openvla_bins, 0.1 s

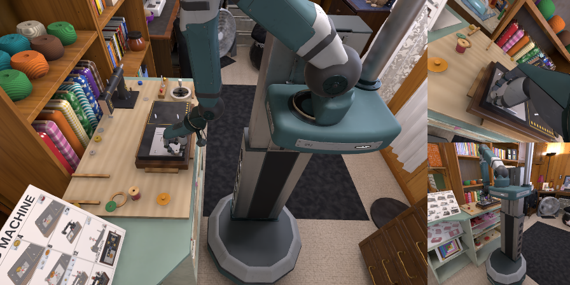R -130 27 828, -4 66 75, -98 -17 10, 4, tips 8 34 125, 23 60 125, 7 45 69. Base. Camera 1606, 2 -66 -75

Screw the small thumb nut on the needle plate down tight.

128 128 128 128 128 128 0 128 128 128 128 128 128 128 128 128 128 128 128
